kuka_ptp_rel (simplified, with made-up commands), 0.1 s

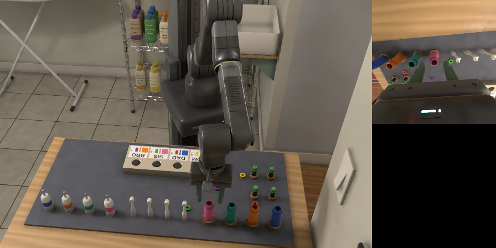R joints 13 46 72 0 63 12, 603 -191 117, 0 0 -100, -42 -91 0, 48. Torso joints 504. Base. Camera 1273 -495 1026, -72 25 -65, 33 94 0

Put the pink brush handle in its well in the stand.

PTP_REL {A1 0.02, A2 1.36, A3 0.63, A4 -0.01, A5 -1.97, A6 -0.01}
